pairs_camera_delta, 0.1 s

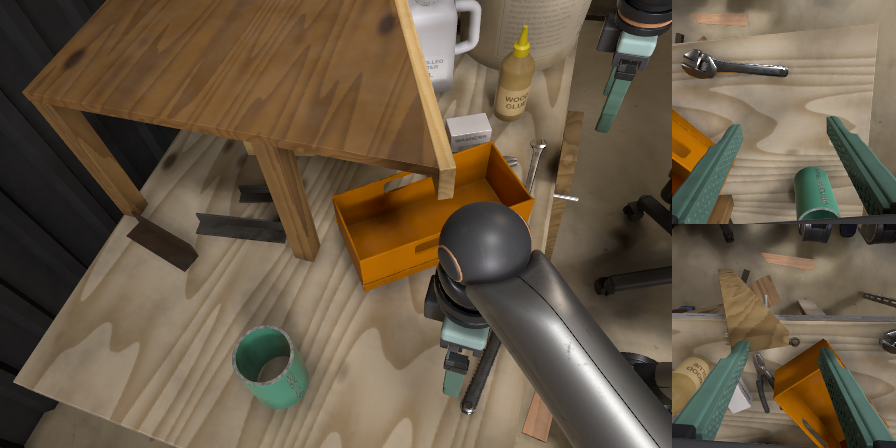R 394 -171 741, 13 56 82, -40 78 -47, 66. L 141 142 579, 12 55 83, -33 81 -49, 80. Camera 797, -12 -55 -83

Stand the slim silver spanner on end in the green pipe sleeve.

R: position x=-15 y=-3 z=+19 rotation rx=-0.3 ry=+7.1 rz=+9.8 grip=-7 | L: position x=+0 y=+0 z=+0
